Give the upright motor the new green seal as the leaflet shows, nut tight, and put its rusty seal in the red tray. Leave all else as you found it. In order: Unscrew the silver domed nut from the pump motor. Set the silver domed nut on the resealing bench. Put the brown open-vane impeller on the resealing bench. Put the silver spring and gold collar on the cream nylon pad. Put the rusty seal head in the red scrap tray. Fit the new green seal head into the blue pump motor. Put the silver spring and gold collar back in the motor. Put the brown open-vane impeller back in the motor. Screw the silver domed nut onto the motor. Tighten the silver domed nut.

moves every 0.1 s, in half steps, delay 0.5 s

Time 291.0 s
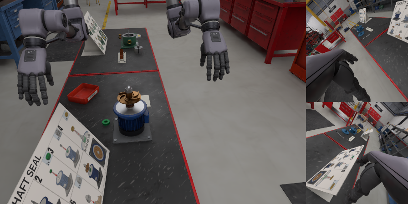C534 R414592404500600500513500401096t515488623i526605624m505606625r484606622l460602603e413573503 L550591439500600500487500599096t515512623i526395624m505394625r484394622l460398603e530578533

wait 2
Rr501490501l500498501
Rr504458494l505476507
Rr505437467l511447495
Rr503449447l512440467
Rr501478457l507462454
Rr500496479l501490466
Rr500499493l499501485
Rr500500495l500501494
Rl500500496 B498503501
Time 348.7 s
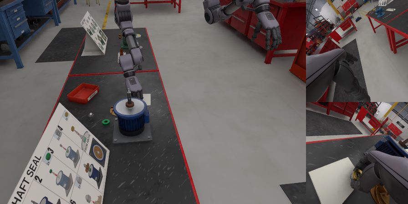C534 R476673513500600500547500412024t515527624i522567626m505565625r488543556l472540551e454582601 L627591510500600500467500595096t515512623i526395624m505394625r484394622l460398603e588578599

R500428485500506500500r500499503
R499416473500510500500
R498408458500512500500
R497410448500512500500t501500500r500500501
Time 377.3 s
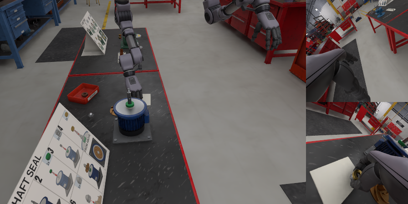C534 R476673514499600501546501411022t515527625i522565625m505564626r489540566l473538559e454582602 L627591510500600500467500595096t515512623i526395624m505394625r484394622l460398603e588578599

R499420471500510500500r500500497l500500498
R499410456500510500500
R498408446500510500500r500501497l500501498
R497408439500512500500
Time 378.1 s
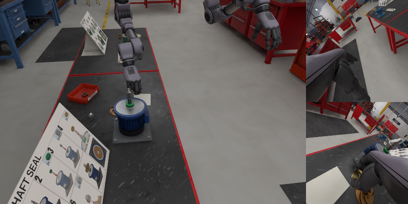C534 R476652507500600500540501408019t515529624i522564625m505563625r489540559l473538554e453581605 L627591511500600500467500595096t515512623i526395624m505394625r484394622l460398603e588578599

R497424423500512500500r500501499
R498426419499512502500
R498430419499510502500
R497436417500510500500
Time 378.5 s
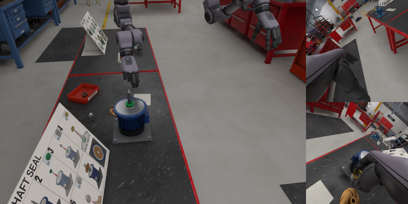C534 R475634493500600500531500405019t515529624i522564625m505563625r488541557l472539552e453583597 L627591510500600500467500595096t515512623i526395624m505394625r484394622l460398603e588578599

R495446416500510500500
R497462423500510500500
R498486437500508500500
R499508454500506500500
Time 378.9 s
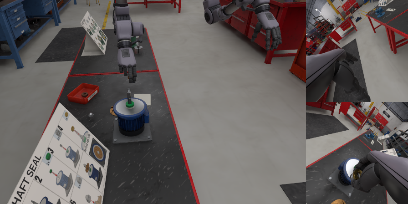C534 R475620479500600500524500403019t515529624i522564625m505563625r488542556l472540551e454584581 L627591510500600500467500595096t515512623i526395624m505394625r484394622l460398603e588578599

R499520473499504502500
R499522487498504501500
R499518496
R500512500
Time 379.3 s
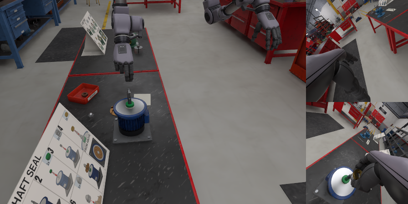C534 R474609461500600501516501401019t515530624i522564625m505563625r488543556l472540551e455582563 L627591510500600500467500595096t515512623i526395624m505394625r484394622l460398603e588578599

hold
hold
hold
hold
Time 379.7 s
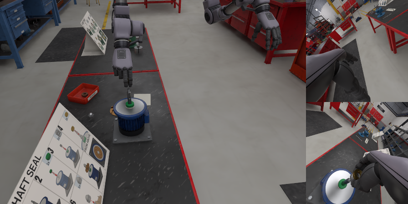C534 R474612455499600500513501401019t515530624i522564625m505563625r488543556l472540551e457581557 L627591510500600500467500595096t515512623i526395624m505394625r484394622l460398603e588578599

R502502501
R502506501
R502508501
R500510500
R500512500
R500512500
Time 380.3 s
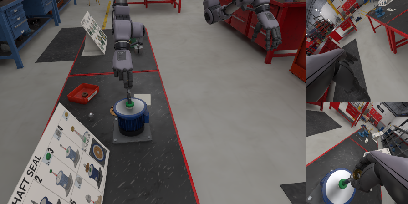C534 R474614455499600500513500401019t515530624i522564625m505563625r488543556l472540551e457581558 L627591510500600500467500595096t515512623i526395624m505394625r484394622l460398603e588578599

R500510500
R500512500
R500512500
R500512500
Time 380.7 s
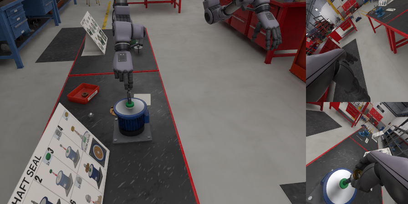C534 R474616455499600500513500401019t515530624i522564625m505563625r488543556l472540551e457581558 L627591510500600500467500595096t515512623i526395624m505394625r484394622l460398603e588578599

R500510500
R500510500
R500512500
R500510500t503520494i499488496l500501500
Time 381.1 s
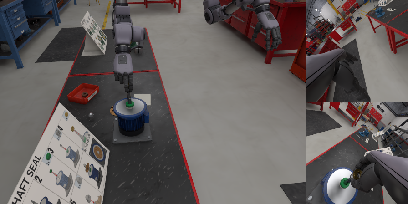C534 R474618456499600500513500401019t515530624i522564625m505563625r488543556l472540551e457581558 L627591510500600500467500595096t515512623i526395624m505394625r484394622l460398603e588578599

hold
hold
hold
R499510502
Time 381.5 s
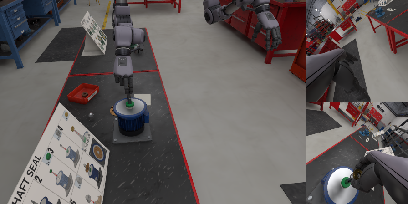C534 R474620455499600500513500401019t515530624i522564625m505563625r488543556l472540551e457581559 L627591510500600500467500595096t515512623i526395624m505394625r484394622l460398603e588578599

R500522500
R500536500
R500544500
R499542502
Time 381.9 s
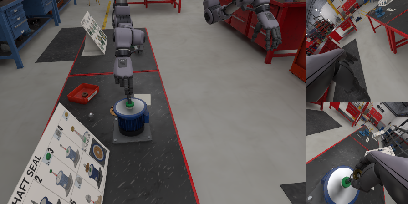C534 R474621455499600500513500401019t515529624i522564625m505563625r488543556l472541551e457581559 L627591510500600500467500595096t515512623i526395624m505394625r484394622l460398603e588578599

R499536502
R502526501
R502518501
hold
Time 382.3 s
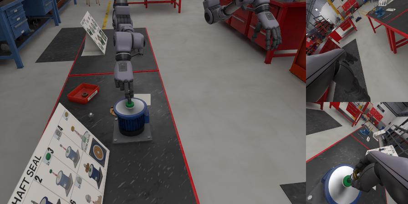C534 R474626455499600500513500401019t515529624i522564625m505563625r488543556l472541551e458581559 L627591510500600500467500595096t515512623i526395624m505394625r484394622l460398603e588578599

hold
hold
R500502500t501510497i500494498m500495498
Rt500499500i500499500m500499500
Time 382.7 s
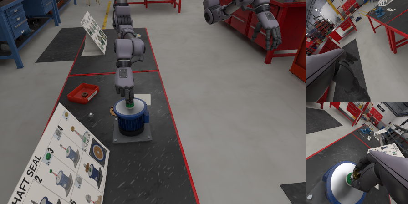C534 R474634455499600500513500401019t515529624i522564625m505563625r488543556l472541551e458581559 L627591510500600500467500595096t515512623i526395624m505394625r484394622l460398603e588578599

Ri500501500m500501500
hold
Rt501500500i500501500m500501500
Rt500499500i500501500m500501500
Rt500495500i500505500m500505500r500500501
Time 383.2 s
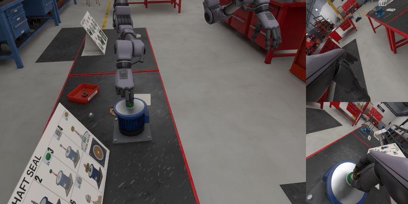C534 R474635455499600500513500401020t515529624i522564625m505563625r488543556l472541551e458581559 L627591510500600500467500595096t515512623i526395624m505394625r484394622l460398603e588578599

R500498500t500491500i501509500m500510500r500498505l500498504
R500484500t500490500i501510500m500512500r500499505l500499504
R500468500t500494500m500508500r500499505l500499504
R500454500t500497500m500503500r500499505l500499504
R500448500r500499505l500499504
R500442500l500499503
R500442500l500499502
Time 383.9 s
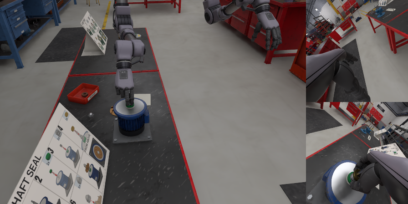C534 R474635456499600500513500401032t515523624i523571625m505570625r488542557l472540552e458581559 L627591510500600500467500595096t515512623i526395624m505394625r484394622l460398603e588578599

R500448500
R499456502
R495466513
R484476529
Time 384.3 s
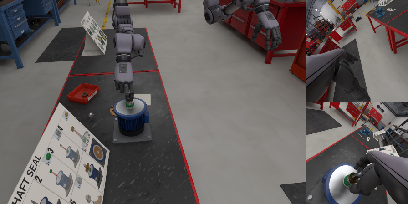C534 R474626456499600500513500401046t515516624i523577625m505577626r489540564l473538557e458581559 L627591510500600500467500595096t515512623i526395624m505394625r484394622l460398603e588578599

R471490555
R460504572
R456520583
R456534583
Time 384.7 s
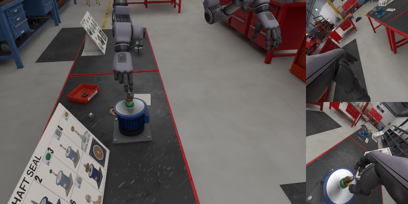C534 R474615456499600500513500401046t515516624i523577625m505577626r489540566l473537559e457581558 L627591510500600500467500595096t515512623i526395624m505394625r484394622l460398603e588578599

R458550582
R460562574
R464574565
R471582555
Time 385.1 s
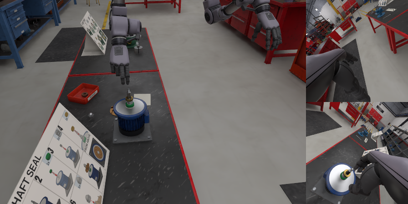C534 R469612466499600500513500401046t515516624i523577625m505577626r489540566l473537559e450583567 L627591510500600500467500595096t515512623i526395624m505394625r484394622l460398603e589578599

R476592545
R483596535
R488592524
R492580516
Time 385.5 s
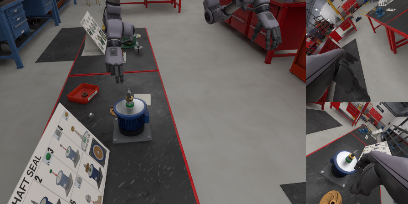C534 R460622483499600500513500401046t515516624i523577625m505577626r489540566l473537559e438582585 L627591510500600500467500595096t515512623i526395624m505394625r484394622l460398603e589578599

R496568509
R498556506
R499538502
R498524499
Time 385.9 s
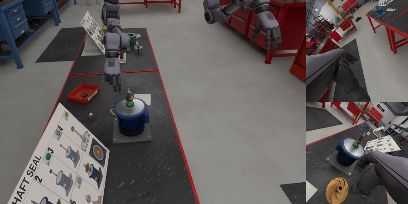C534 R455640492499600500513500401046t515516624i523577625m505577626r489540566l473537559e435580595 L627591510500600500467500595096t515512623i526395624m505394625r484394622l460398603e588578599

R498512499
R500506500
hold
hold
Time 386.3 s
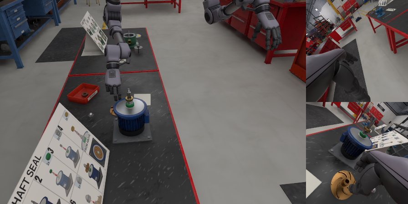C534 R454655495499600500513500401046t515516624i523577625m505577626r489540566l473537559e438581595 L627591510500600500467500595096t515512623i526395624m505394625r484394622l460398603e588578599

hold
R500516500
R500530500
R502542501
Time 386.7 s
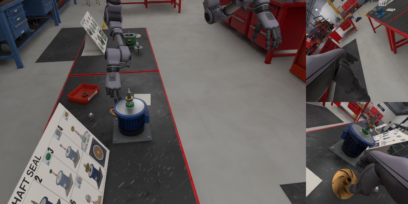C534 R453659495499600500513500401046t515516624i523577625m505577626r489540566l473537559e439581594 L627591510500600500467500595096t515512623i526395624m505394625r484394622l460398603e588578599

R501544502
R501538502
R499526502
R498512499
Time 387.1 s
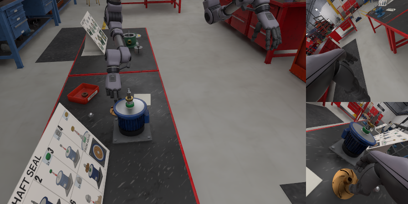C534 R453661495499600500513500401046t515516624i523577625m505577626r489540566l473537559e439582593 L627591510500600500467500595096t515512623i526395624m505394625r484394622l460398603e588578599

hold
hold
R500500500
Rt500502500i500498500m500498500
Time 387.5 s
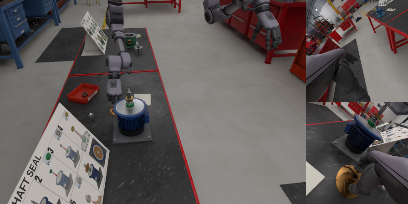C534 R454669495499600500513500401046t515516624i523577625m505577626r489540566l473537559e442583590 L627591510500600500467500595096t515512623i526395624m505394625r484394622l460398603e588578599

Rt500505500i499495500m500494500
Rt500509500i499491500m500491500
Rt500511500i499490500m500490500
Rt500511500i499489500m500489500
Rt500509500i499494500m500494500
Rt500499500i500498500m500498500
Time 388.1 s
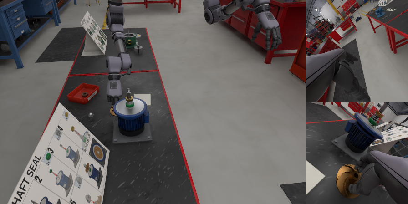C534 R453670495499600500513500401045t515516624i523577625m505577625r489540566l473537559e443583589 L627591510500600500467500595096t515512623i526395624m505394625r484394622l460398603e588578599

Rt501513496i499493498m500493497r500500499l500500499
Rt503526490i499486495m500487494r500500497l500500498
Rt504535484i498481493m500482491l500500497
R500498500t504533485r500500497
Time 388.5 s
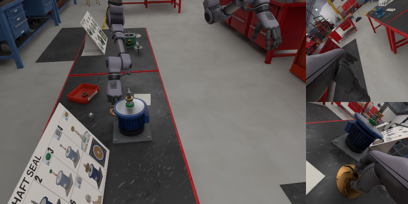C534 R453670495499600500513500401024t515528624i522567626m505566626r489540566l473537559e443583589 L627591510500600500467500595096t515512623i526395624m505394625r484394622l460398603e588578599

R500484500t504534485i498480493m500481491r500500497l500500498
R501464498l500500498
R501434496r500500497l500500498
R502410494
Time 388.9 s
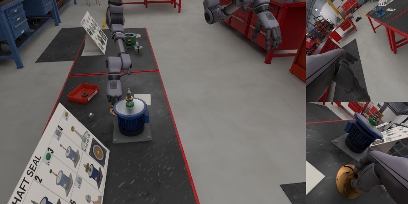C534 R453670495499600500513500401020t515530624i522565626m505565626r489540564l473537558e443583589 L627591510500600500467500595096t515512623i526395624m505394625r484394622l460398603e588578599

R504396491r500501497l500501498
R506388485
R510386478
R513390474r500501499l500501498
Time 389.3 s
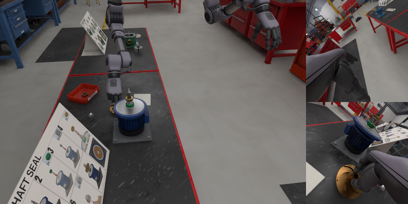C534 R454665495499600500513500401019t515530624i522565626m505564625r489540560l473537555e442582591 L627591511500600500467500595096t515512623i526395624m505394625r484394622l460398603e588578599

R519390466
R522392456
R527402445
R531410436m500482492r500501499l500501499
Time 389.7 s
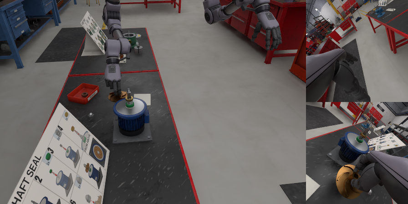C534 R454644493499600500513500401019t515530624i522565626m505564625r488541557l473538553e437581595 L627591510500600500467500595096t515512623i526395624m505394625r484394622l460398603e589578599

R539422423
R542438418
R545458415
R542478418t504533486
